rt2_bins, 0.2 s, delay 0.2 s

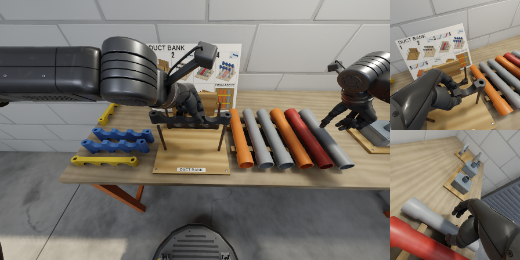R 502 -500 97, 0 7 -100, -1 -100 -7, 49, tips 15 15 124, 23 79 125, 6 79 125, -10 40 66, -22 39 60. L 442 -10 192, -1 -44 -90, -100 0 1, 13, tips 14 -33 126, 20 -61 127, 5 -61 125, -10 -40 66, -21 -39 60. Base. Head 1 39. Camera 169 0 448, 65 1 -76, 1 -100 0

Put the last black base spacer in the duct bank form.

0 129 128 123 128 128 128 124 128 128 128 128 128 128 128 128 128 128 128 128 128 128 128 128 128 121 125 128 127 255 128 128 128 128 128 128 128 128 128 128 128 128 128 128 128 128 128 128 128 128
